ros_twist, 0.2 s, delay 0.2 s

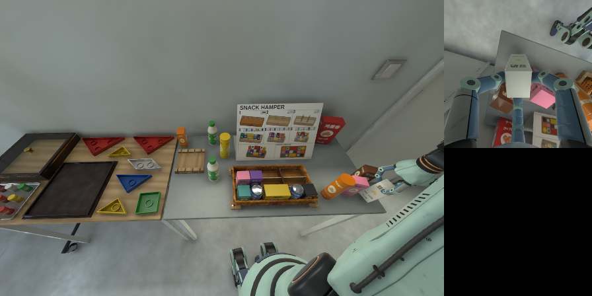R 210 -488 933, 1 0 -100, 31 95 0, 40, tips 0 -29 146, 25 16 146, -23 12 145. Base. Camera 49 199 1490, 62 -9 -78, -14 -99 0

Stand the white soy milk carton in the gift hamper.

twist: {linear: {x: 0.013, y: 0.045, z: 0.227}, angular: {x: 0.00, y: -0.02, z: -0.21}}
gripper: {position: 0.025}
thumb: {thumb_x: 0.000, thumb_y: 0.000, thumb_z: 0.000}
index: {index_x: 0.000, index_y: 0.000, index_z: 0.000}
middle: {middle_x: 0.000, middle_y: 0.000, middle_z: 0.000}
cmd_vel: {linear: {x: 0.000, y: 0.000}, angular: {z: 0.00}}
